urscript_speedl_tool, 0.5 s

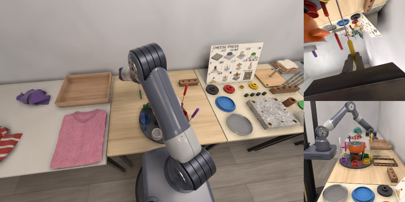R 72 501 539, 98 17 12, -12 0 99, 12. Base. Head -7 54. Camera 764, 0 81 58, 100 0 0

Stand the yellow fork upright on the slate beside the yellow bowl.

speedl(in_tool([0.014, -0.001, 0.004, 0.00, 0.00, 0.00]), a=5)
rq_move(255)
set_base([0.000, 0.000, 0.000])
set_head([0.00, 0.00])
